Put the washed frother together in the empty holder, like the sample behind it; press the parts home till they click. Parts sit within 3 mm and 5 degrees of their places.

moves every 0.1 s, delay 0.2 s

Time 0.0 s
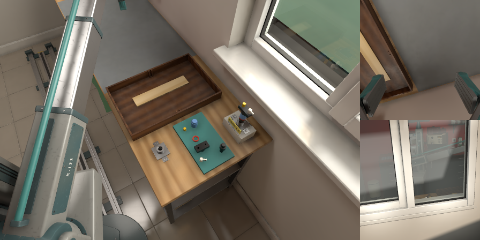C559 R436643478500600500480500598096e433593455

hold
B501496500
B505486500
B510472500
B514459500
B517450500
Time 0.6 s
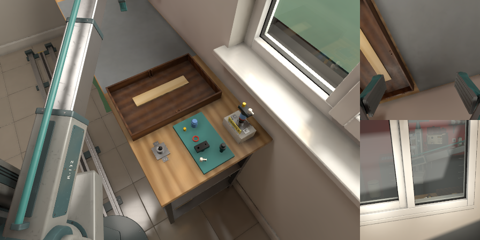C559 R437643476500600500479500598096e434593453

B519444500
B519443500
B518445501
B517451501
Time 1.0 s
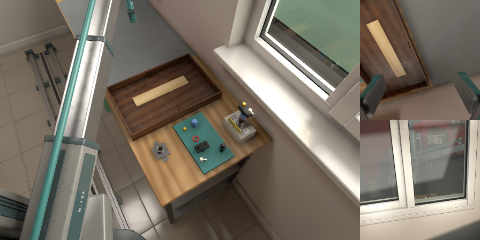C559 R450643455500600500480500598096e445593434

B514461500
B509473500
B504487500
hold
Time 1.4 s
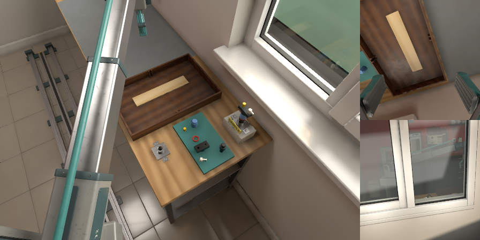C559 R460643437500600500479500598096e457593415

hold
hold
hold
hold
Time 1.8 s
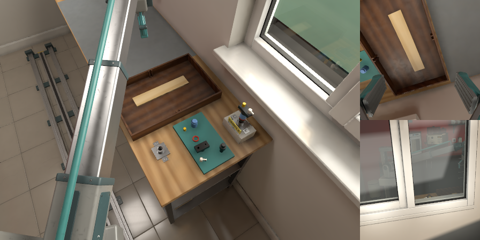C559 R461643436500600500479500598096e458593412

hold
R504502495500500500460
R509506489500501500460
R519512478500502500460
R527518468500503500460
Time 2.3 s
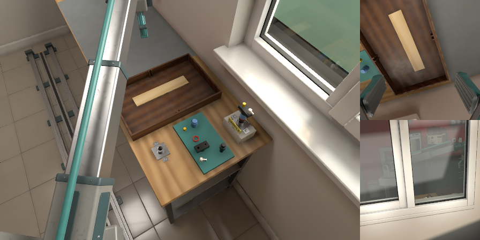C559 R461643435500600500479500598096e458593412

R535522458500504500460
R539525453500505500471
R541526451500505500500
R542527450500505500500
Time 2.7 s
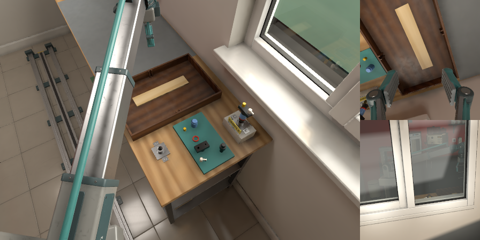C559 R469648426500600500482500598057e466598402

R542526450500505500500
R542527450500505500500
R542527450500505500500
R541527450499505500500
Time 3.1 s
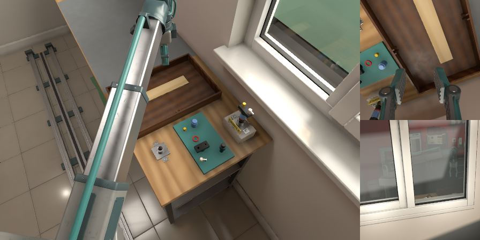C559 R483657410500600500488500599042e478606386

R541526450499505499500
R542526451500505499500
R542527451500505499500
R542527450500505500500
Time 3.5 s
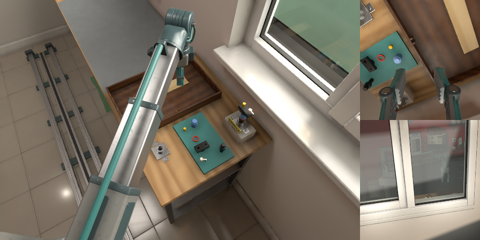C559 R497666393499600500494500600042e490615370

R541526450500504500500
R541526450500505500500
R542527450500505500500
R542527450499505500500
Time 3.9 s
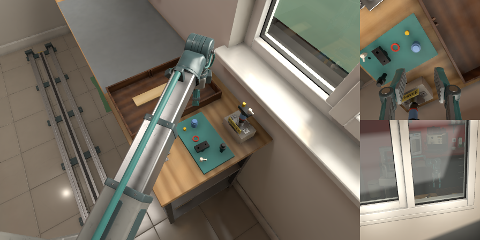C559 R512675376500600500500500600042e502623354

R541526451499505499500
R540527453499505499500
R536529457500504499500
R531530463500504500500
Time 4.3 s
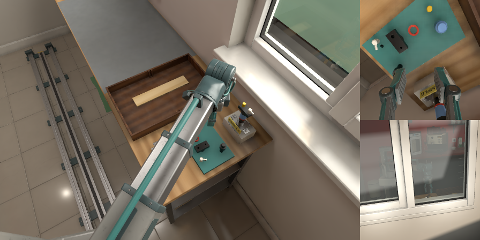C559 R526684360499600500505500600042e514631339

R521528474
R513522485
R506514493
hold
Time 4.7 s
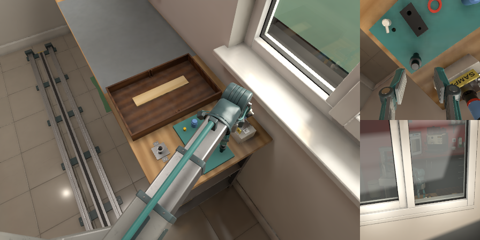C559 R537694347499600500510500599042e522639327

hold
hold
hold
hold
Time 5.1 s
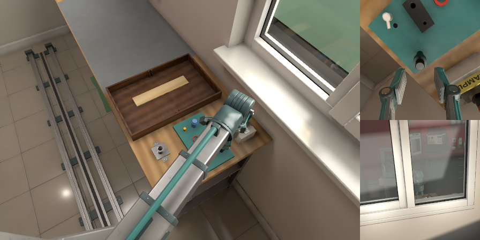C559 R538698345500600500510500599042e524642325

hold
hold
R499500501
hold
hold
R500500500
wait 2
R500504500500500500491
R500510500
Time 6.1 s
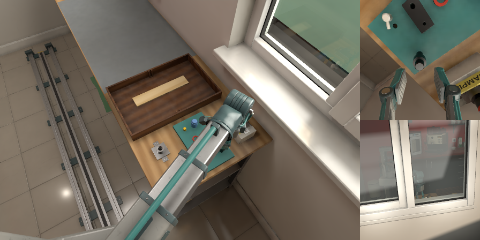C559 R538698345500600500510500599042e523642326

R499517500
R499522500
R499523500
R500522500
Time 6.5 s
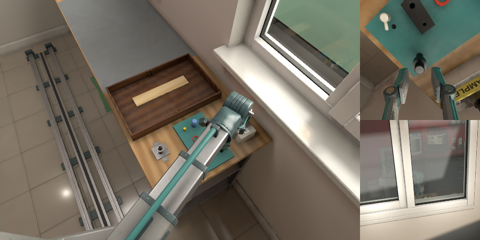C559 R538701345500600500510500599033e523645326

R500519500
R500516499
hold
R500505500
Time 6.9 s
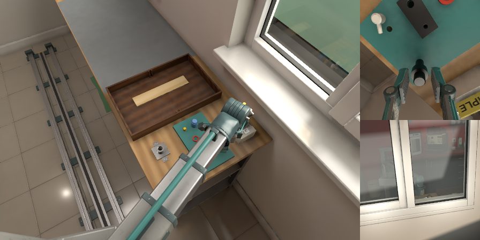C559 R538708345500600500510500599033e523651326

hold
R500501500500500500467
R500500500
hold
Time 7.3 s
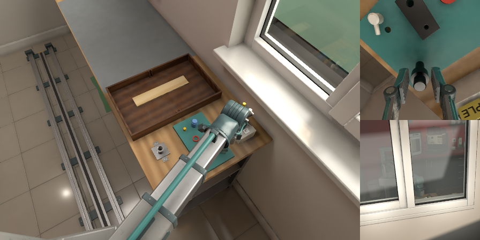C559 R538710345500600500510500599033e523653325

hold
hold
hold
hold
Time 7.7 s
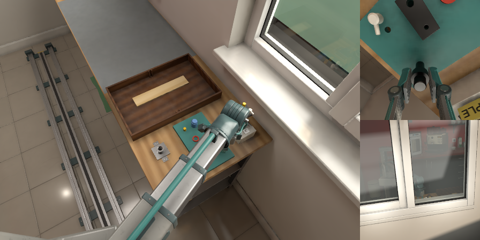C559 R538710345500600500510500599025e523653325

hold
R500494500
R500486500
R500471500500502500500
R497459500500503500500
R483454500500504500500
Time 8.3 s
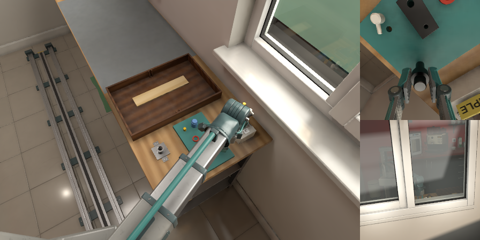C559 R538708345500600500510500599024e523652325

R466459501500504500500
R449474501500505500500
R439488501500506500500
R435501501500506500500
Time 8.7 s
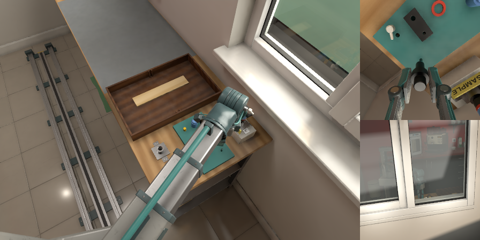C559 R531693345500600500515500599024e519640325

R433507501500506500500
R433510501500505500500
R433510501500505501500
R434511501500505501500
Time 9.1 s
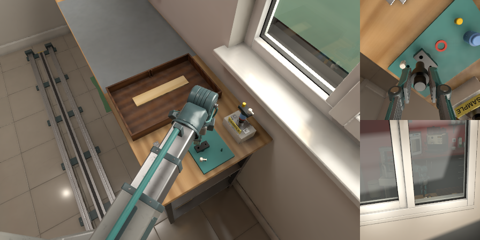C559 R510693346501600500522500598024e500639324

R436512501500505501500
R441516501500505501500
R449519500500505501500
R464519500
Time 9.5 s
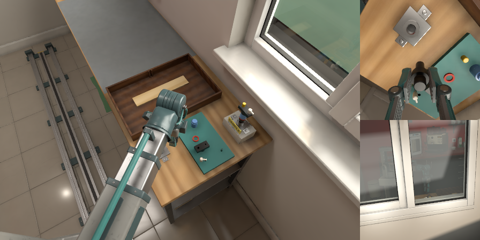C559 R488697346501600500528500596024e481642323

R479517500
R491512500
R497506500
hold
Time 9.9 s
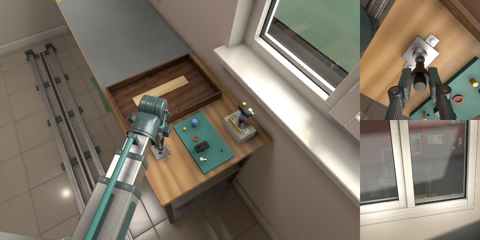C559 R476703346500600500531500595024e469647322

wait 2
R500502501
R500504501
R500506501501500499500
R500507501
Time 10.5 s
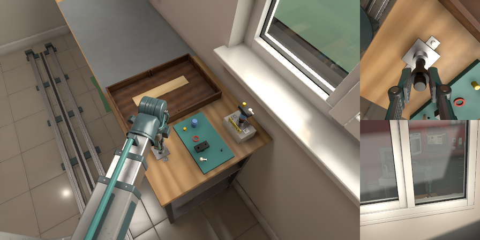C559 R475704346500600500531500595024e469648322

R500508500
R500508500500500500500
R501508500
R501508500
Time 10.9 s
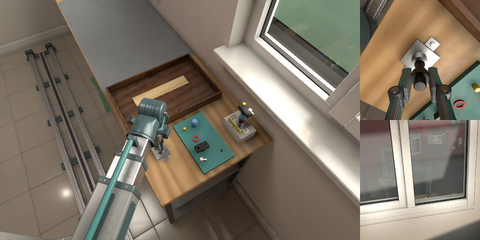C559 R475706346500600500531499595024e468650322

R501507500
R501507500
R501508500
R501507500
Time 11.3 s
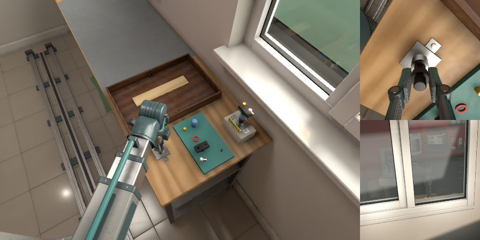C559 R475709346500600500531500595024e469652322

R501507500
R501506500
R501505500
hold
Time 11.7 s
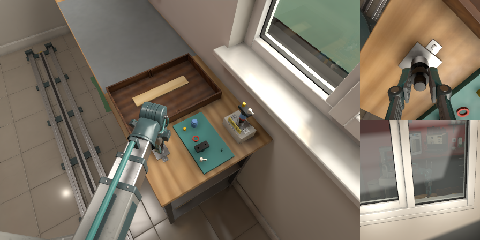C559 R475711346500600500531500595024e469654322

hold
R500500500500500500500
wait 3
R500500500500500500519
hold
hold
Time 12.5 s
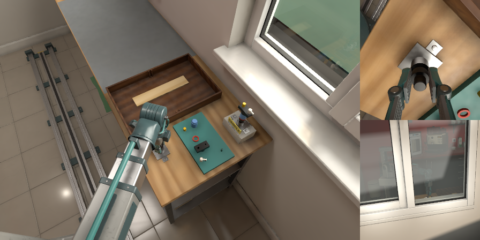C559 R475712346500600500531500595024e469654322

hold
hold
hold
hold
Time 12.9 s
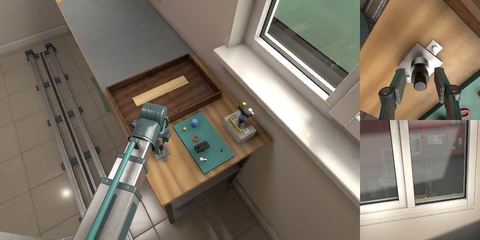C559 R475712346500600500531500595044e469654322

hold
R500495500
R500488501
R501473501500502500500
R504461501500505500500
R518462506500509500500
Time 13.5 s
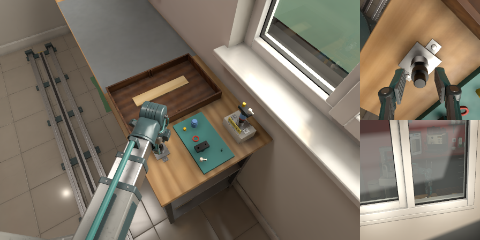C559 R475709346500600500531500595044e469653322

R535472512500513500500
R550491517499516500500
R558507520499517500500
R559518520500517500500
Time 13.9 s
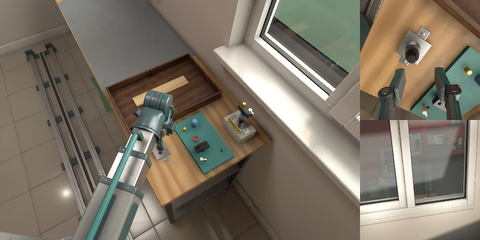C559 R482698349500600501541500591044e473644324

R558524519500517499500
R552527517500516499500
R544529514500514499500
R530526510500509500500
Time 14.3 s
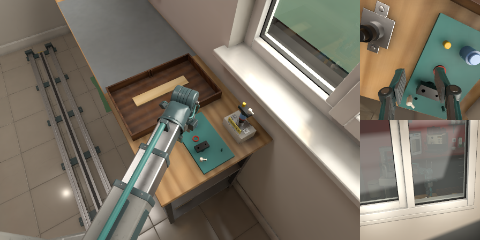C559 R502704355500600500559500581044e490647332

R518521506500505500500
R508513503
hold
hold
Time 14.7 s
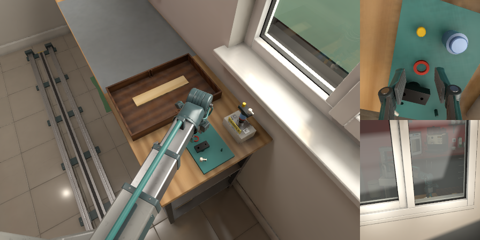C559 R512712359500600500567501574044e500654336

hold
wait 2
R500504500500500500490
R500509500
R500513500
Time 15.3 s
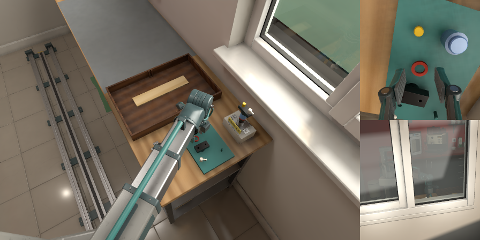C559 R512713359500600500567500574044e501656337

R500513500
R500510499
hold
hold
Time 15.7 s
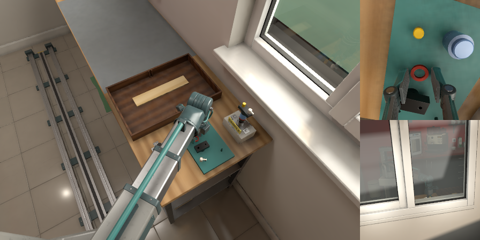C559 R512717359500600500567500574034e501658337

R500500500501500499466
hold
R500500500500500500500
hold
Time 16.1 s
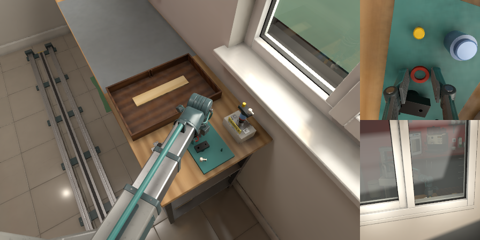C559 R512718359500600500567500574032e501660336

hold
hold
hold
hold
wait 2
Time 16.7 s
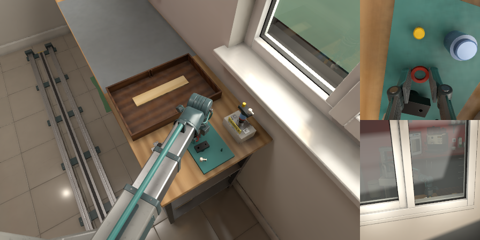C559 R512718359500600500567500574026e501660336

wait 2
R500494500
R497487499
R487476495500497500500
R475469491500495500500
R460468486500492500500
R449471483500491500500
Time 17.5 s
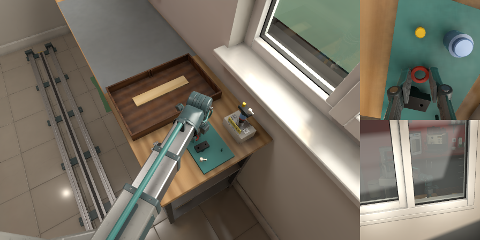C559 R511714358500600500566500575026e500656336

R442477480500491500500
R440481480500491500500
R443487481500491500500
R448493483500492501500
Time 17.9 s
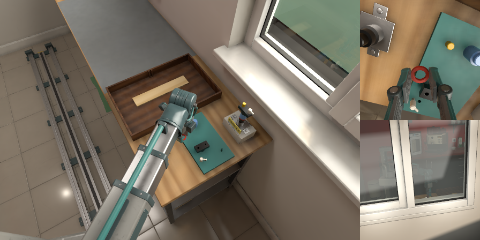C559 R496704353501600500559499581026e486648330

R462502487
R476508491500497501500
R489508496
hold
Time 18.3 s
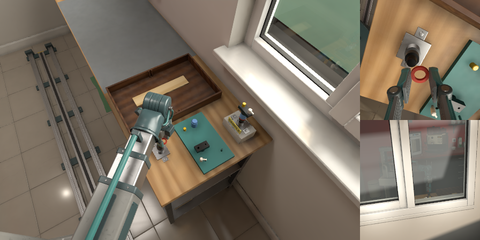C559 R478701347501600500551499586026e471645323

hold
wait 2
R500502500
R500504501
R500506501
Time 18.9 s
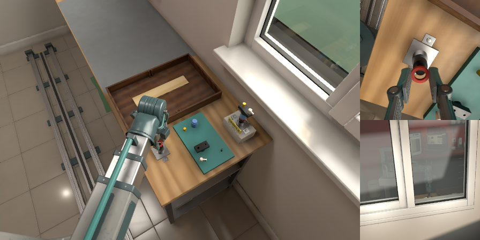C559 R475703346500600500550500586026e469647321

R500507501
R500507500
R500507500
R500508500
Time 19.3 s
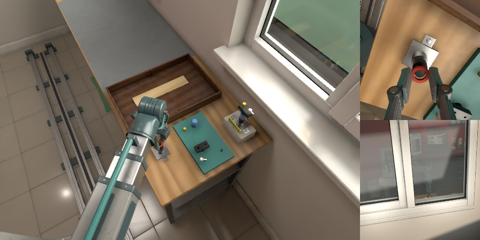C559 R475705346500600500550500586026e469648322

R500510500
R500511500
R500511500
hold
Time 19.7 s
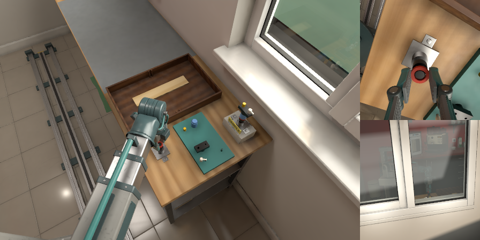C559 R475706346500600500550499586027e468649322

hold
hold
R500501500499500500518
hold
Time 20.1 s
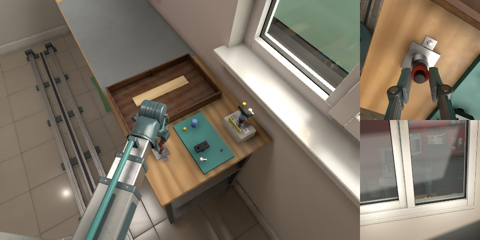C559 R475708346500600501550499586026e469651322

hold
hold
hold
hold
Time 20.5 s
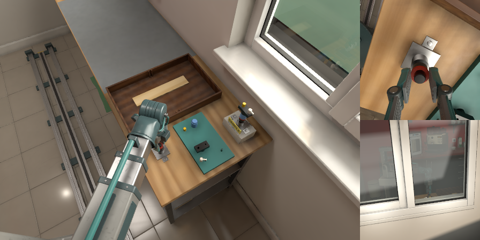C559 R475708346500600500550500586026e469651322

hold
hold
hold
hold
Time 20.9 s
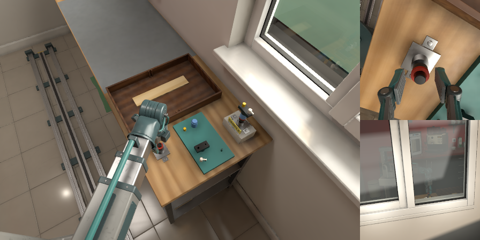C559 R475708346500600500550500586045e469652322

R500494500
R502487501
R507476505500497500500
R515468512500495500500
R528472523500492500500
R540480532500490500500
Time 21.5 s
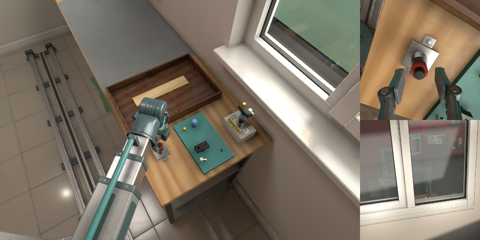C559 R476705346500600500550500587045e469649322

R547492539500488500500
R551499541500488500500
R550504541500488499500
R550507540500488499500
